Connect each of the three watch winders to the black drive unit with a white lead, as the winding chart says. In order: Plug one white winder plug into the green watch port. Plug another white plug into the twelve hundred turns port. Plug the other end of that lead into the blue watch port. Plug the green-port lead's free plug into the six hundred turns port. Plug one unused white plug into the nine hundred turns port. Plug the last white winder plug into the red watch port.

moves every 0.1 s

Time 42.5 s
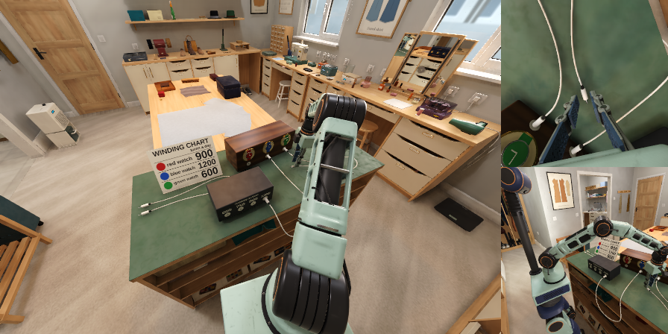C545 R564656417491600499510500400028e552550340

R502513500
R501511500
R501509500
R501508499
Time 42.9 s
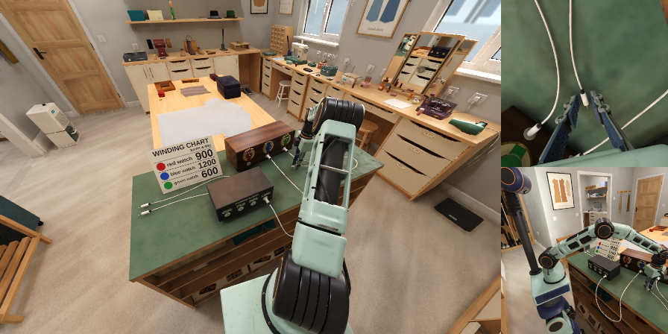C545 R565660417491600499510500400028e552553341

R500505500
hold
hold
R500501500501500500490
R500500500501500500490
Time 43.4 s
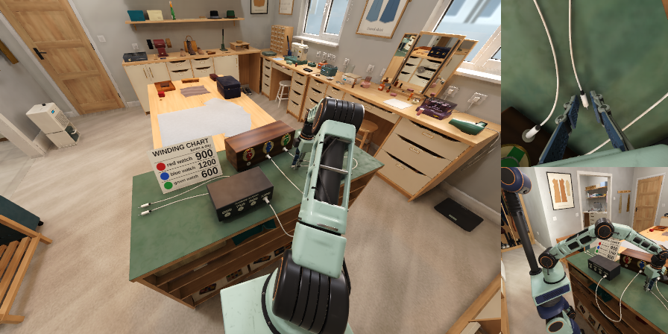C545 R565661417491600499510500400028e553552341

R500500500500500500472
hold
hold
hold
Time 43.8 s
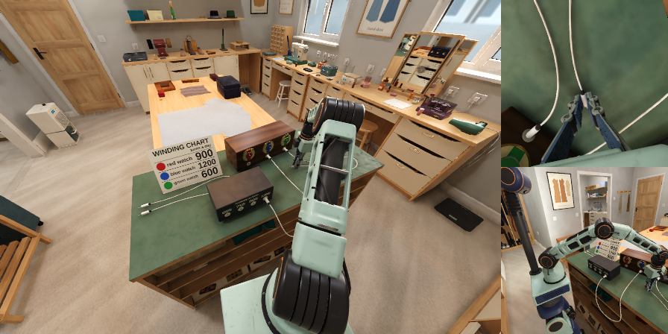C545 R565661417491600500510500400011e553552341

hold
hold
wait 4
R500488500500501500500
R499475497500502500500
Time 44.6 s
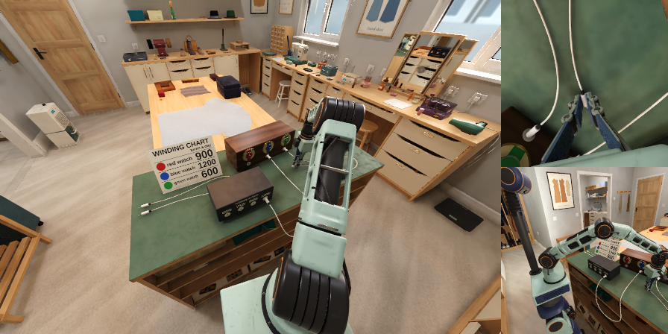C545 R565661417491600499509500400011e552551340

R495466485500506499500
R490466472500510499500
R486473461499512499500
R484483453498513499500
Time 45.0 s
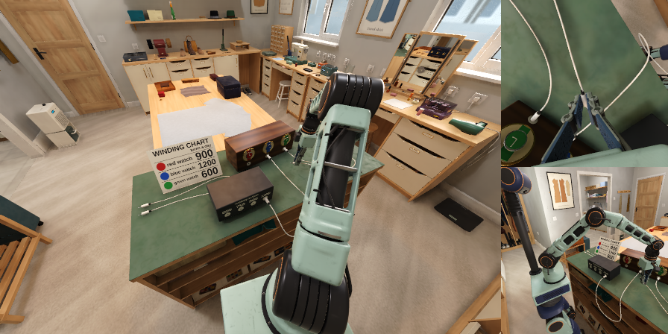C545 R561646406493600501496501400011e548535330

R482491450498513499500
R482495449497513499500
R483497448497513499500
R483499448497513499500
